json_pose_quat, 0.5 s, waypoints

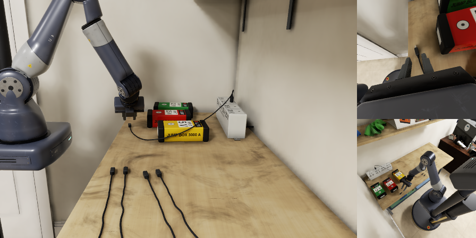R 373 238 898, -13 69 -71, 98 18 0, 29. Base. Camera 560 -882 1223, 2 96 -28, 100 -1 2
{"arm": {"position": [0.373, 0.238, 0.898], "rotation": [0.291, -0.593, -0.710, -0.243], "gripper": 0.029}, "base": [0.000, 0.000, 0.000]}

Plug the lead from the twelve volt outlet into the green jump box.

{"arm": {"position": [0.368, 0.277, 0.854], "rotation": [0.299, -0.577, -0.722, -0.239]}}
